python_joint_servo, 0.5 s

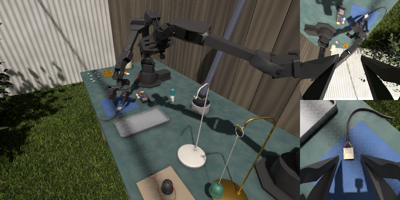R joints 30 6 126 17 27 151, 381 -256 30, 25 29 -92, 71 -70 -3, 44. L joints 63 23 53 22 56 -26, 282 -103 336, 6 -80 -60, 100 9 -2, 44. Camera 619 479 526, -44 -73 -53, -85 52 -1
right.servo_j([0.518, 0.105, 2.206, 0.290, 0.479, 2.637])
right.gripper.move(0.044)
left.servo_j([1.099, 0.396, 0.919, 0.386, 0.973, -0.447])
left.gripper.move(0.044)

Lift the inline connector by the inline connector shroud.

right.servo_j([0.517, 0.130, 2.211, 0.314, 0.451, 2.615])
